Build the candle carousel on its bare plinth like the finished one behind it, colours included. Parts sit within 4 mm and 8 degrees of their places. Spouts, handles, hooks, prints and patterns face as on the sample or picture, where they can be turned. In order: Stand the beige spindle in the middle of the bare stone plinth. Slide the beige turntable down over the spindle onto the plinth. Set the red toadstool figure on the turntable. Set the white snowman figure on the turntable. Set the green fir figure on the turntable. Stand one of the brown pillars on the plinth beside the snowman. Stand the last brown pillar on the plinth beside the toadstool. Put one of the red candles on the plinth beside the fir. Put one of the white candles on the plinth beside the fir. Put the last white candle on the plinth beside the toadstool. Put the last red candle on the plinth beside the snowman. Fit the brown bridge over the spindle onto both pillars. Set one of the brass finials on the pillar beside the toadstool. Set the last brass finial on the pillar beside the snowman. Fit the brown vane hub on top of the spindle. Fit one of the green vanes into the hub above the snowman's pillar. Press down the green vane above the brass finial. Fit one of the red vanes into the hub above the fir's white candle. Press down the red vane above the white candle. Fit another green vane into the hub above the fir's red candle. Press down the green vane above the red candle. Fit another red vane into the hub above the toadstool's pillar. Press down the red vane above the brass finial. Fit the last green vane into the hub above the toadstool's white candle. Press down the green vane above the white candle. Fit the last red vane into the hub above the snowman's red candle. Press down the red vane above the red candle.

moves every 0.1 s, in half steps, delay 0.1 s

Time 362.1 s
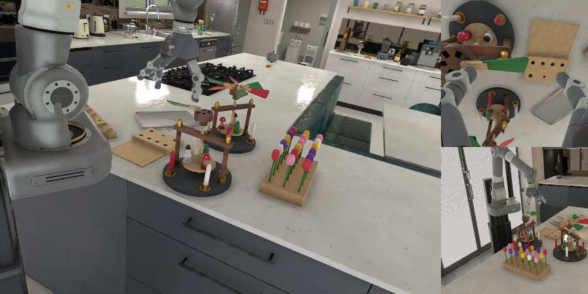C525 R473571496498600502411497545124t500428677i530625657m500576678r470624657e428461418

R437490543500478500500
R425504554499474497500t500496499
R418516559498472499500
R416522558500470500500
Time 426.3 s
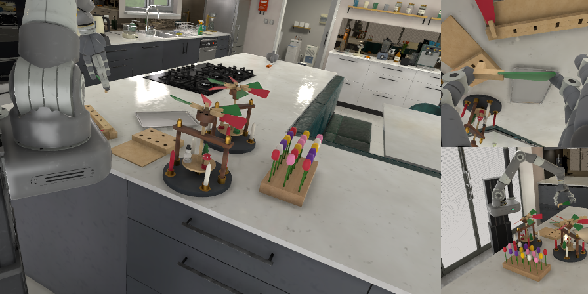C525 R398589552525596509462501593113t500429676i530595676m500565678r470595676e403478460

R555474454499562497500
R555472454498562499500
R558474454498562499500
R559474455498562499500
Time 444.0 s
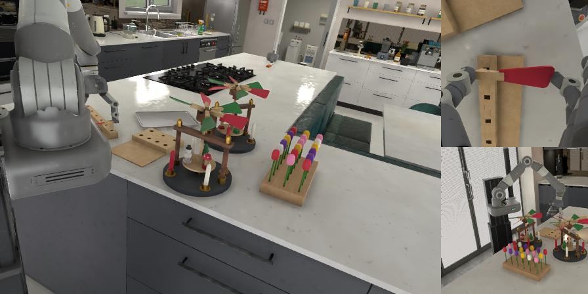C525 R396624534518597483420504440112t500430676i530603673m500565678r470597675e389492471

R528404478e526446448
R538408470499500502500e533446445
R548414466499502502500
R555420462
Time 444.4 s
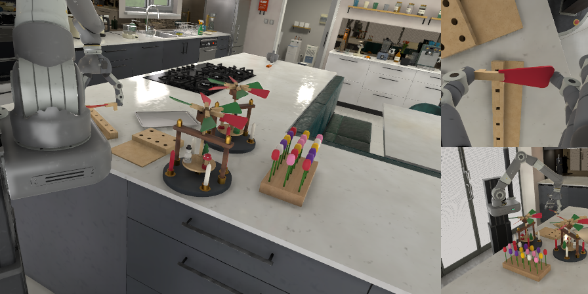C525 R402604529517597483420504440113t500429676i530601674m500565678r470596676e394480460

R560426458500502500500
R565430454
R569436451499502502500
R572442451
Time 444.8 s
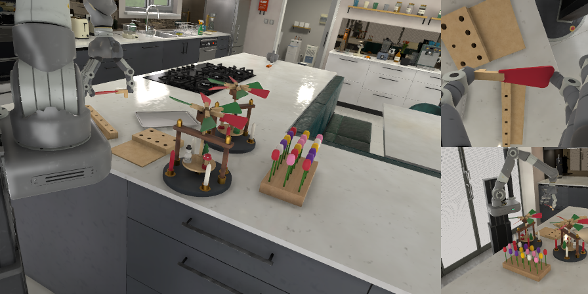C525 R415587520516597484420503441113t500429676i530601674m500565678r470596676e404469446

R574446447
R575450446499502502500
R578454445
R580458444
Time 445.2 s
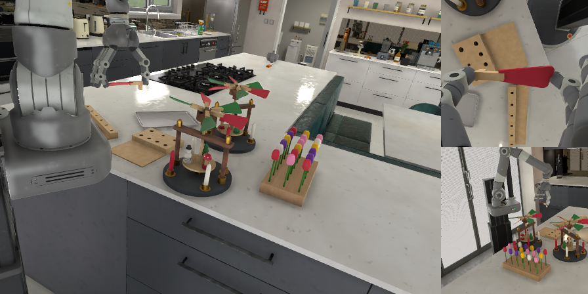C525 R431575509514598484419502442113t500429676i530601674m500565678r470596676e413463431

R580464444498502499500
R580468444500502500500
R582472441499502502500
R585478440499502502500
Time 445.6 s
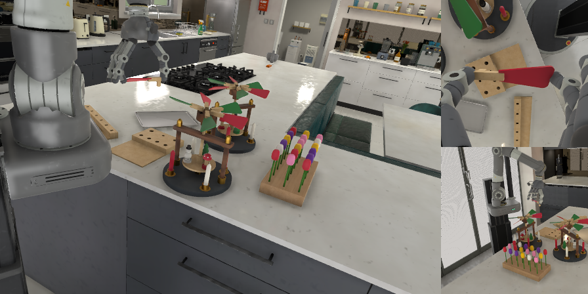C525 R449566496513598485418502442113t500429676i530601674m500565678r470596676e420460418

R585484440
R585490440500502500500
R584500442
R580510444
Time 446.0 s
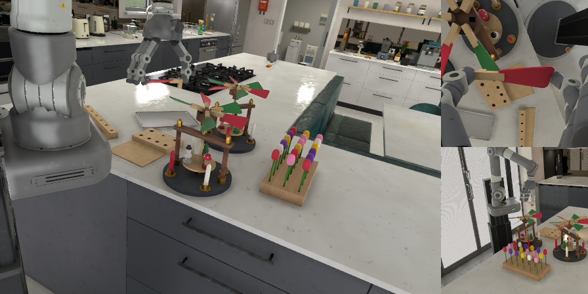C525 R468562483511598485418501443113t500429676i530601674m500565678r470596676e423459408

R559518459e513500494
R534522477500502500500e518500497
R525524483e519502500
R525524483e516502501
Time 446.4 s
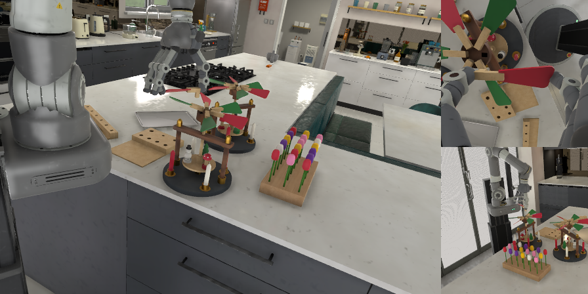C525 R481566474510598485417500444113t500429676i530601674m500565678r470596676e426459406

R520524487e511502505
R513528491e504502512
R505522496e500500514
R500510500e501500506
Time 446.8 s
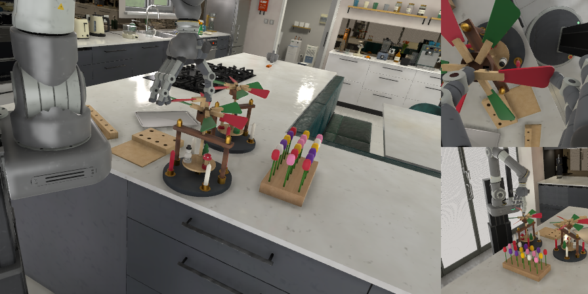C525 R485572471510598485417500444113t500429676i530601674m500565678r470596676e428460408

Re502500501
hold
hold
hold
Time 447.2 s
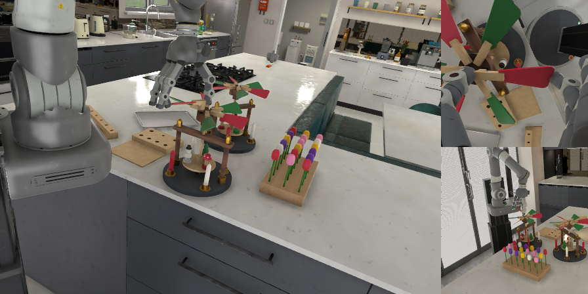C525 R485573471510598485417500444113t500429676i530601674m500565678r470596676e428460409

hold
R500500500e501502503
Re501502503
Re502500501
R500500500e502500501
Re501502503
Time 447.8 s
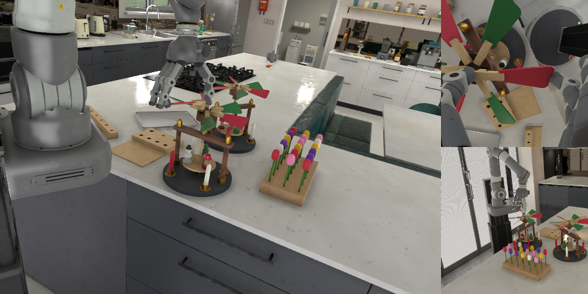C525 R485573471510598485417500444113t500429676i530601674m500565678r470596676e428460409

Re502502501
hold
R500500500e501500503
R500504500498500499500e499500509
R499508502496498500500e499502513
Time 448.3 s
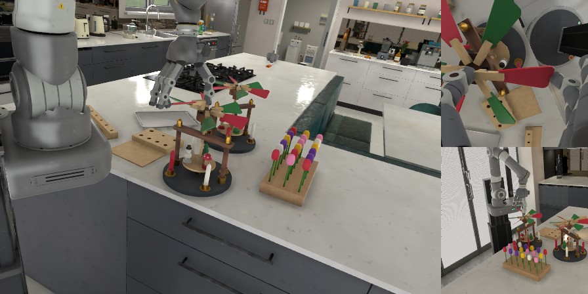C525 R485573471510598485417500444113t500429676i530601674m500565678r470596676e428460409

R498508503
R501506503
R503504499501500498500
R503502499
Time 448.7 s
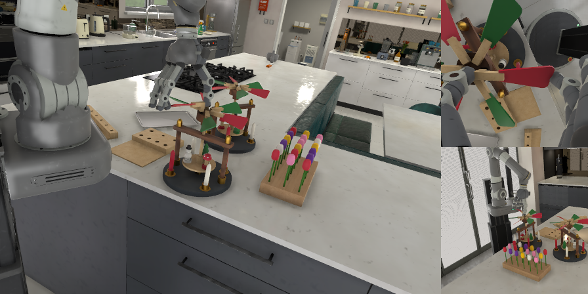C525 R485575471511598484418500443113t500429676i530601674m500565678r470596676e430460409

hold
hold
hold
hold
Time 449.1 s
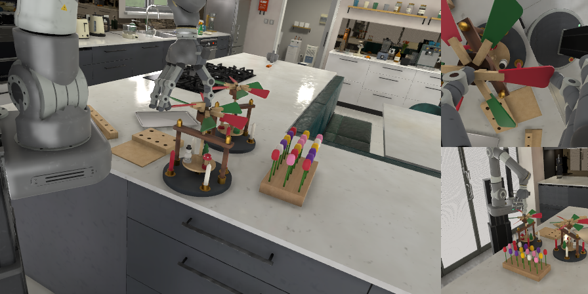C525 R485575471511598484418500443113t500429676i530601674m500565678r470596676e430460409

R498494499
R497488498e490498496
R498490496500502500500e497498493
Re499500497
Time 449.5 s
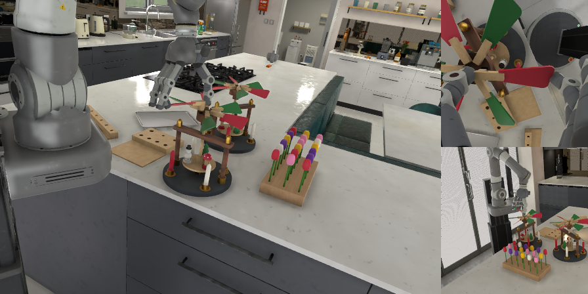C525 R485573471512598484417500444113t500429676i530601674m500565678r470596676e429460409

hold
hold
R500506500e496500510
R502510501501498503500e493500515
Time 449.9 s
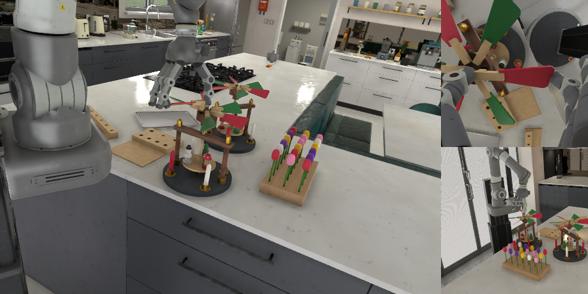C525 R485573471511598484417500444113t500429676i530601674m500565678r470596676e429460409

R502508504502498501500e501500506
R502506504e510500495
Re508500495
hold
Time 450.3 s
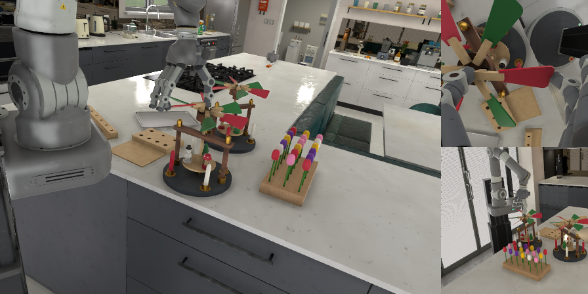C525 R485575471511598484418500443113t500429676i530601674m500565678r470596676e429460410

hold
hold
R500496500e496500500
R500492500e493500500
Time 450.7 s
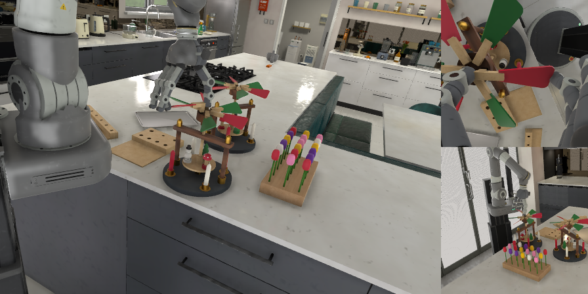C525 R485575471511598485418500443113t500429676i530601674m500565678r470596676e430460410

R499492497e500500493
R498492496498502499500
hold
R498498499
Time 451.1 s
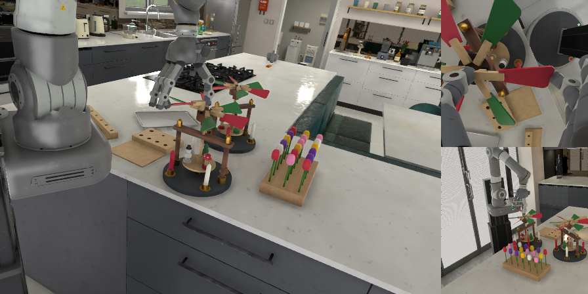C525 R485573471511598484417500444113t500429676i530601674m500565678r470596676e429460409

hold
hold
hold
hold
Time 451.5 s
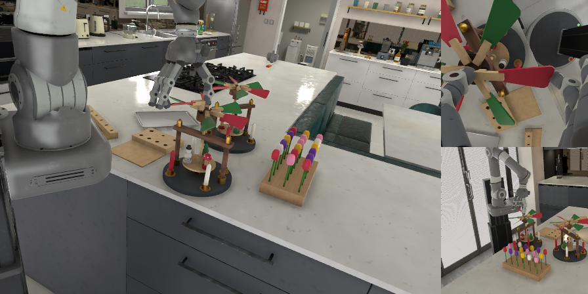C525 R485573471511598484417500444113t500429676i530601674m500565678r470596676e430460408

R500504500
R502508501
R502510501502498501500e502500504
R499512502e534502479
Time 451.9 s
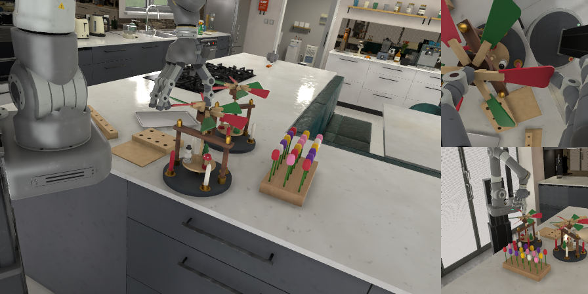C525 R485574471511598484417500444113t500429676i530601674m500565678r470596676e427460411

R499512497502500494500e521502485
R497512498500500488500e492498497
R492512502499500490500e479498510
R494516501500500496500e474500522
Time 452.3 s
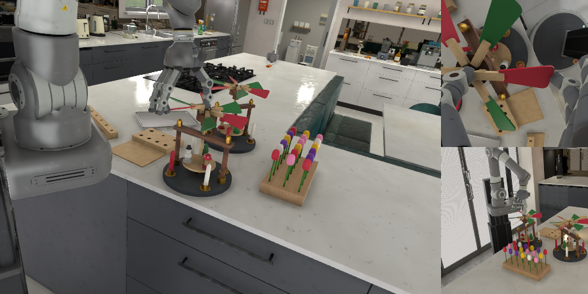C525 R484577471516597485418505443113t500429676i530601674m500565678r470596676e430460408

R502514501
R501510498
R497506501500500500500
R500504500
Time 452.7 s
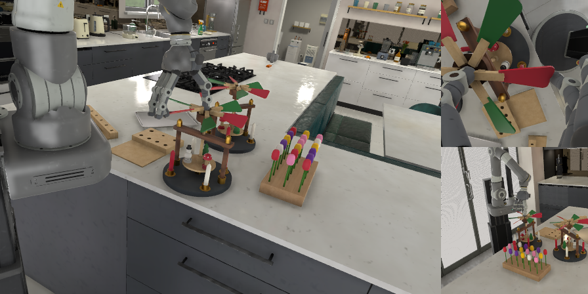C525 R484580471518597485418506444112t500429676i530601674m500565678r470596676e426460412

R501502498
hold
Rt500513501m500479500r500499501
Rt500504501m500493501r500499500
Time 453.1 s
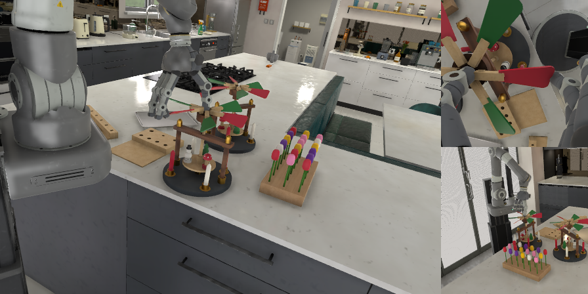C525 R484580471518597485417507444113t500429676i530601674m500565678r470596676e425460413

R498500499499500502500t500499500m500501500r500500499
Rt500498500m500502500r500501500
Rt500497500m500503500r500501500
Rt500496501m500503500
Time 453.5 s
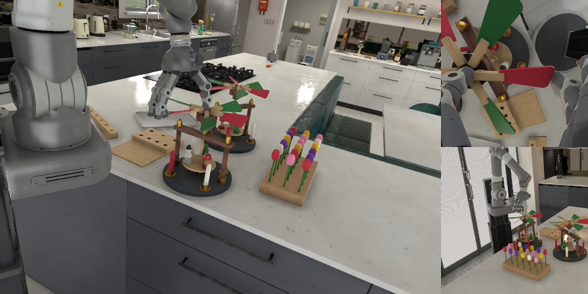C525 R484580471517597485417506444118t500426676i530601674m500568678r470596676e424460413

Rm500503500
Rt500497500i500511493m500508500r500513493
Ri500517489r500519489
Rt500499499i500518487m500505500r500519488
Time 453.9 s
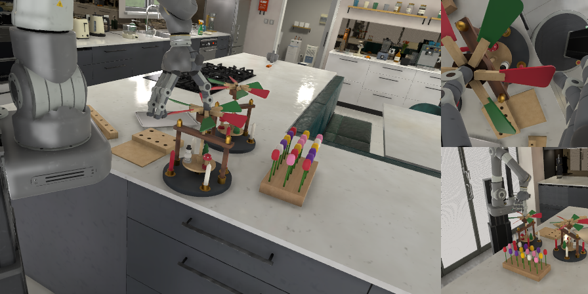C525 R484580471517597485417506444127t500423677i530606671m500573678r470602673e424460413

Rr500515489
Ri500505496r500511492
Rt500499500i500508493r500508494
R500496500i500509492
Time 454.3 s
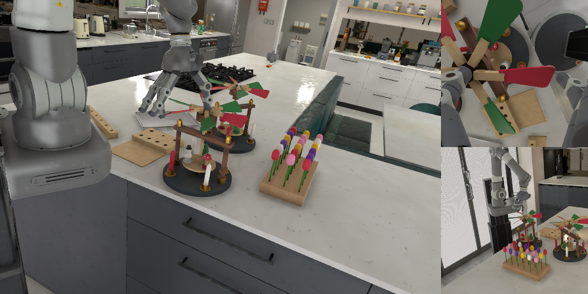C525 R484580471517597485417506444131t500422676i530617663m500576678r470622659e424460413

R500490500i500505496r500501499
R499484497504500505500i500505496e529500466
R496480495506500509500r500501499e538502448
R493476489510500514500r500502498e545506434
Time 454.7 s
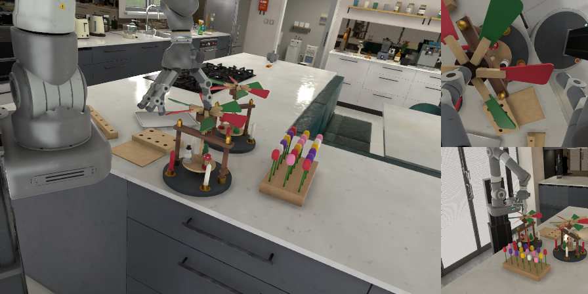C525 R484577471515598486417505444131t500421676i530623658m500576678r470623659e428460409

R490478486513500520500e540510430
R486484484515500521500r500503497e528510437
R482492484513498520500e523512441
R483496487509498513500e513508461
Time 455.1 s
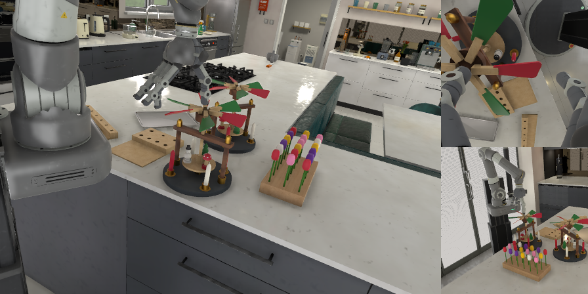C525 R481573468501600497417499444132t500421676i530623658m500576678r470622659e436462394

R488500490e499502483
R492502495e495500497
Re497500501
hold
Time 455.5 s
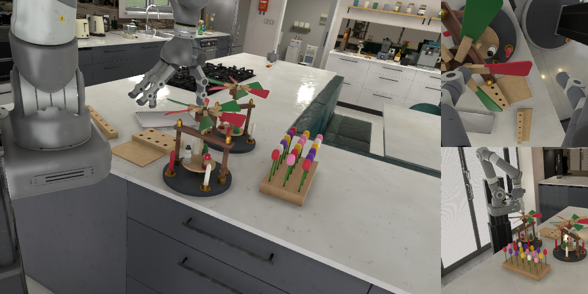C525 R478573466498600499418498443132t500421676i530623658m500576678r470622659e438463388

hold
hold
R491504499
R485508498497500501500
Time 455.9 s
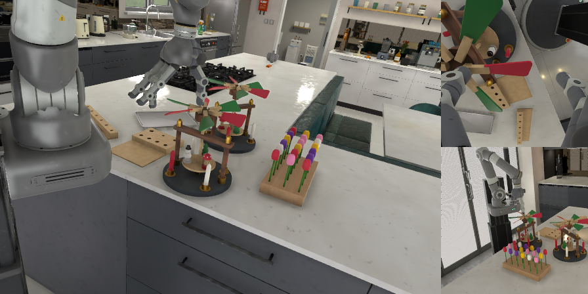C525 R478573466498600499418497443132t500421676i530623658m500576678r470622659e437463388

R489512498
R496514500500500500500
R497516501
R498518499
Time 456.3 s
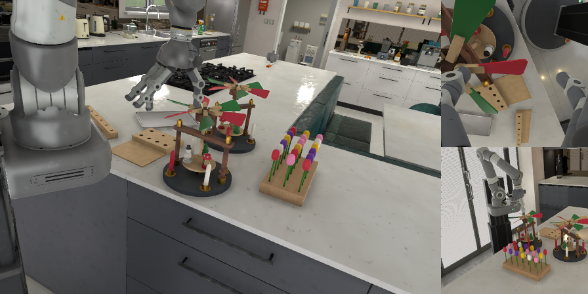C525 R476576466498600499418498443132t500421676i530623658m500576678r470622659e437462389

R499520502
R497522501
R496524495
R497524493t500504501
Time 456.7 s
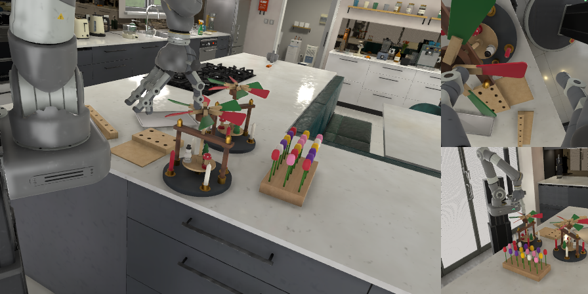C525 R476578467501600501418501443135t500418675i530623658m500576678r470622659e437462389

Rt500506502
Rt500508502
Rt500509503
Rt500511503
Rt500512504
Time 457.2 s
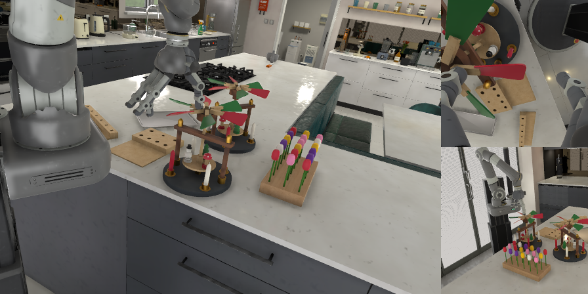C525 R476579467503600502418504443137t500416674i530623658m500576678r470622659e437462387

Rt500513504
R497514493t500513504
R499512494t500513503
R499508497t500512503
R499504497
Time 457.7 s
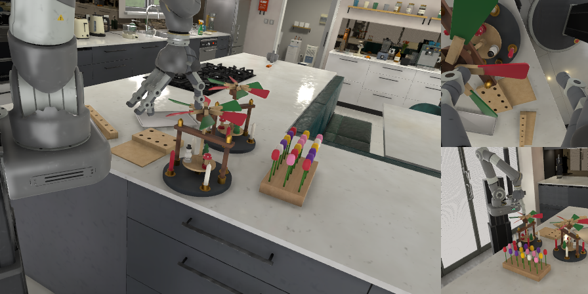C525 R477578467503600502418504443131t500422676i530623658m500576678r470622659e437462388

R500498496
R498488496
R498470496t500503501
R499454497t500497499
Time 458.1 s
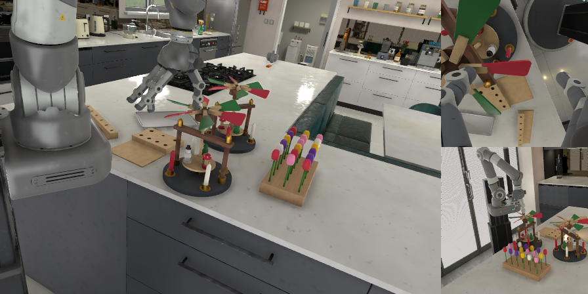C525 R477575467499600499418499443124t500429678i530623658m500576678r470622659e437462389

R500456500t500493498
R502468501t500493498
R499484502
Rt500497499
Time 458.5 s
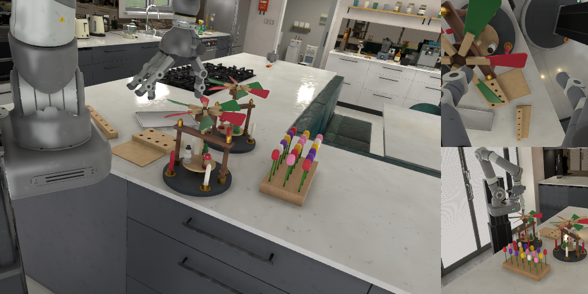C525 R477567467498600498418497443130t500423676i530623658m500576678r470622659e437463385

hold
hold
hold
Rt500497500i500497502m500502500r500499501
Rt500492501i500489509m500507501r500490508
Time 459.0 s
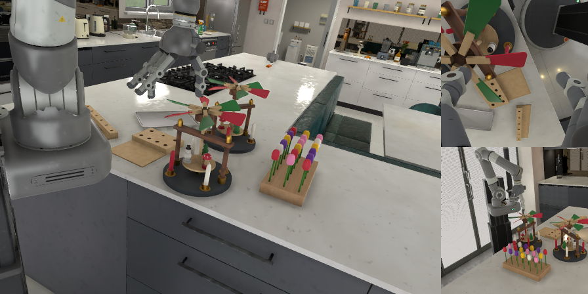C525 R477567467497600498418497443131t500422676i530623659m500576678r470622659e437463386

Rt500490501i500478515m500511500r500478515
Rt500491501i500474514m500511500r500472516
Rt500494500r500478511
Rt500495499
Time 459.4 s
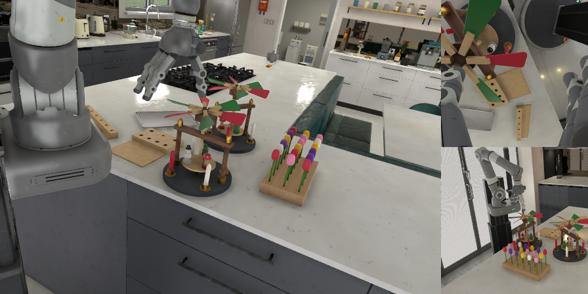C525 R477567467497600498418497443152t500411677i530597676m500589678r470598675e437463386

hold
Ri500498501
R499498502t500504500i500494501m500496500r500495501
R495492511t500512500i500487500m500488499r500487500
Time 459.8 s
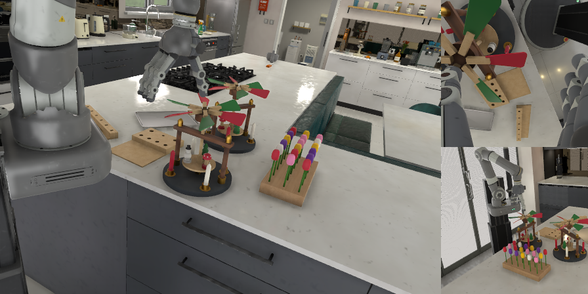C525 R477567467497600498418497443152t500407676i530591678m500590678r470591678e437463386

R488486526t500512500i500488500m500489499r500488500
R474484552t500510499i500489499m500490499r500489499
R462484578t500508500i500489500m500489500r500489500
R455488593501500498500t500506500i500488500m500488500r500488500
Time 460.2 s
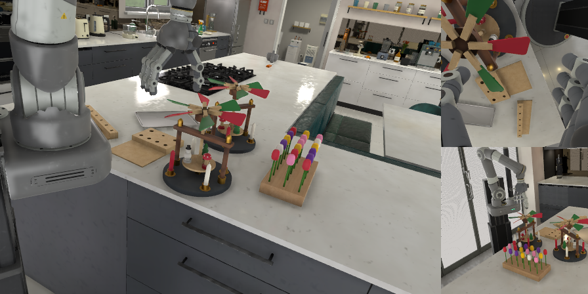C525 R472563478497600498418497443129t500422676i530573678m500574678r470574678e434461395

R457492594t500506500i500488500m500488500r500488500
R473494561t500507499i500488500m500488500r500488500
R488498526t500508499i500488500m500488500r500488500
R498500506t500508499i500488500m500488500r500488500
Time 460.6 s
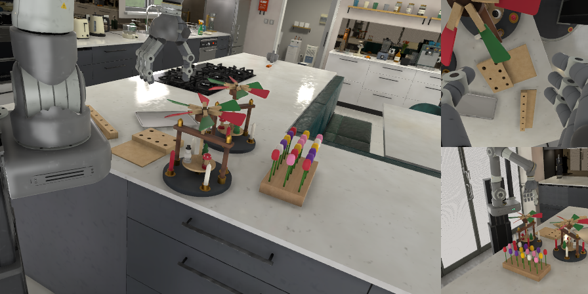C525 R465562492499600498418498443109t500429676i530560678m500561678r470561678e426459409

R500500504t500509500i500488500m500488500r500488500
R496500510t500510500i500488500m500488500r500488500
R495500511t500511500i500488500m500488500r500488500
R496498510t500511500i500488500m500488500r500488500
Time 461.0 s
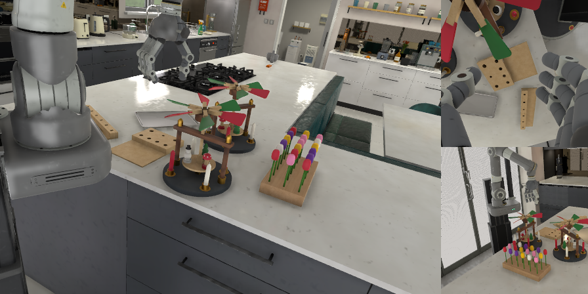C525 R464562494498600498418498443085t500438676i530546678m500547678r470546678e425459411

R497498508t500511500i500488500m500488500r500488500
R496500510t500512500i500489500m500489500r500489500
R496500510501500498500t500512500i500495500m500495500r500495500
R496498510t500512500i500496500m500496500r500496500
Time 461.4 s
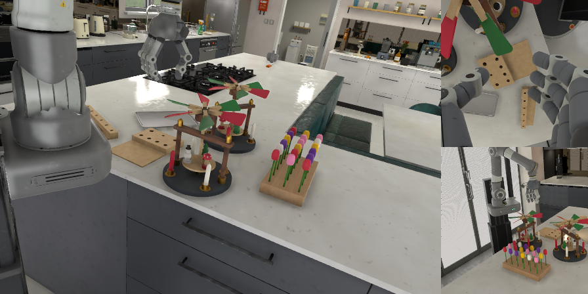C525 R464562496499600499418498443056t500453676i530532678m500532678r470532678e423460413

R496496510t500512500
R496498510t500512500
R496500510t500506499i500496499m500495499r500495499
R496500510t500503500i500499500m500499500r500499500
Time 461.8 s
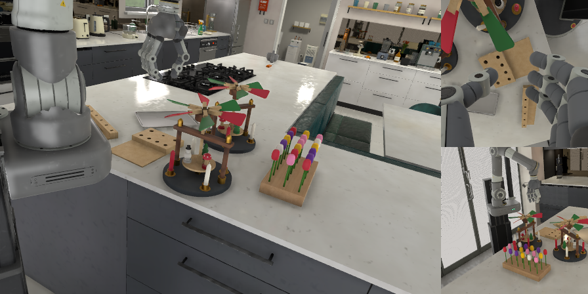C525 R463561498499600499418498443043t500464676i530530678m500530678r470530678e422460415

R496500510t500506498i500497499m500497499r500497499e503502507
R496500510t500515496i500494498m500494498r500494498
R496500510t500501500i500502500m500502500r500502500
R495500511m500503501
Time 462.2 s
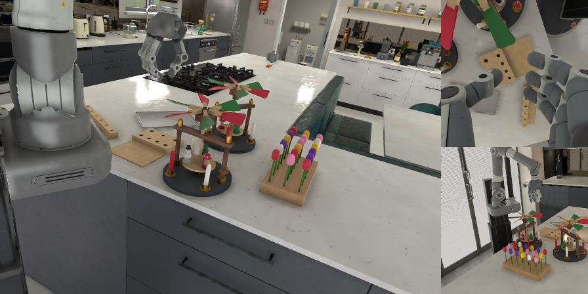C525 R462562500499600499418499443028t500474674i530525677m500526676r470525677e422460417

R495500511
R491498522i500502501r500502501
R481498559t500499501
R478500588501500498500
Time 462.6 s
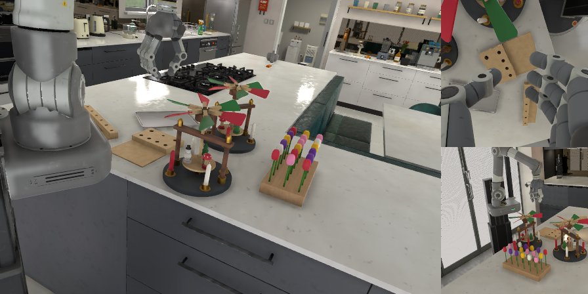C525 R460561504499600499418499443038t500468675i530530678m500529678r470530678e422460419

R487502587
R506504561e503514554
R527504522503500499500e522506521
R539504494e531500496
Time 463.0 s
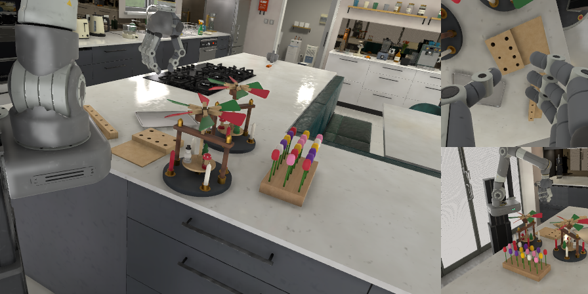C525 R459562521500600499418499443038t500468676i530530678m500529678r470530678e419464435

R540502485e533498485
R537504483e531498484
R532504480e525496483
R529504476e523496482
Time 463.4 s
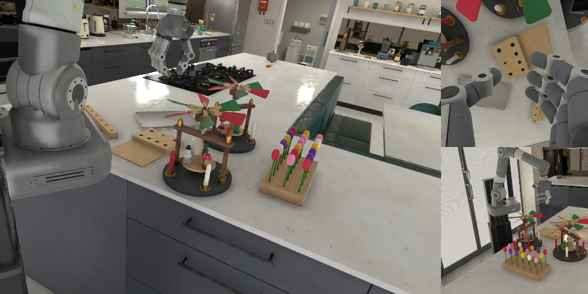C525 R468563518500600500418500443038t500468676i530530678m500529678r470530678e426464433

R528504475e525498480
R529504476e525498480
R528504478e523498482
R527504477e523498482
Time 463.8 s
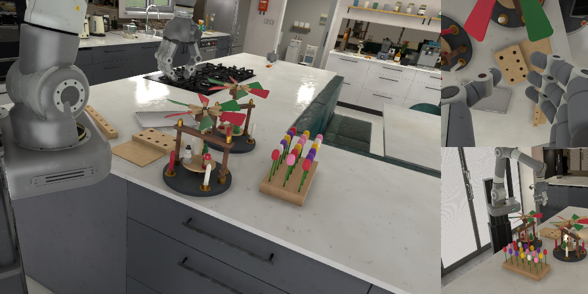C525 R474564512500600500418500443038t500468676i530530678m500529678r470530678e432463429

R525504476e523500479
R526504474e523500479
R525504476e523500479
R525502476e523500479
